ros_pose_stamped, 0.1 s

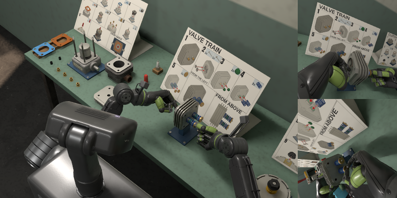R 536 35 114, -1 100 -4, 50 -3 -87, 0, tips 18 35 106, 19 56 107, 7 44 74, -10 40 66, -21 39 59. L 543 126 116, 13 -82 -56, -99 -16 1, 0, tips 21 -44 80, 17 -51 125, 6 -44 74, -10 -40 66, -22 -39 60. Base. Camera -231 -403 1127, 53 46 -71, 65 -76 0
right_pose: {position: {x: 0.5364, y: 0.0346, z: 0.1138}, orientation: {x: -0.698, y: -0.189, z: -0.175, w: 0.669}}
right_gripper: {position: 0.0000}
right_thumb: {thumb_x: 0.0178, thumb_y: 0.0353, thumb_z: 0.1057}
right_index: {index_x: 0.0188, index_y: 0.0560, index_z: 0.1068}
right_middle: {middle_x: 0.0067, middle_y: 0.0438, middle_z: 0.0737}
right_ring: {ring_x: -0.0099, ring_y: 0.0403, ring_z: 0.0656}
right_little: {little_x: -0.0212, little_y: 0.0390, little_z: 0.0592}
left_pose: {position: {x: 0.5425, y: 0.1259, z: 0.1158}, orientation: {x: 0.675, y: -0.571, z: 0.355, w: 0.305}}
left_gripper: {position: 0.0000}
left_thumb: {thumb_x: 0.0214, thumb_y: -0.0439, thumb_z: 0.0803}
left_index: {index_x: 0.0167, index_y: -0.0514, index_z: 0.1250}
left_middle: {middle_x: 0.0061, middle_y: -0.0438, middle_z: 0.0743}
left_ring: {ring_x: -0.0099, ring_y: -0.0400, ring_z: 0.0664}
left_little: {little_x: -0.0219, little_y: -0.0388, little_z: 0.0599}
base: {forward: 0.0000, left: 0.0000, turn_left: 0.000}

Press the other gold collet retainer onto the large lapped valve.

right_pose: {position: {x: 0.5362, y: 0.0344, z: 0.1140}, orientation: {x: -0.697, y: -0.189, z: -0.176, w: 0.669}}
right_thumb: {thumb_x: 0.0179, thumb_y: 0.0373, thumb_z: 0.1062}
right_index: {index_x: 0.0191, index_y: 0.0568, index_z: 0.1075}
right_middle: {middle_x: 0.0065, middle_y: 0.0438, middle_z: 0.0743}
right_ring: {ring_x: -0.0099, ring_y: 0.0402, ring_z: 0.0656}
right_little: {little_x: -0.0212, little_y: 0.0390, little_z: 0.0593}
left_pose: {position: {x: 0.5420, y: 0.1247, z: 0.1156}, orientation: {x: 0.674, y: -0.571, z: 0.355, w: 0.305}}
left_thumb: {thumb_x: 0.0214, thumb_y: -0.0440, thumb_z: 0.0804}
left_index: {index_x: 0.0167, index_y: -0.0474, index_z: 0.1240}
left_middle: {middle_x: 0.0061, middle_y: -0.0438, middle_z: 0.0742}
left_ring: {ring_x: -0.0099, ring_y: -0.0402, ring_z: 0.0665}
left_little: {little_x: -0.0220, little_y: -0.0386, little_z: 0.0603}
base: {forward: -0.0001, left: 0.0000, turn_left: 0.000}
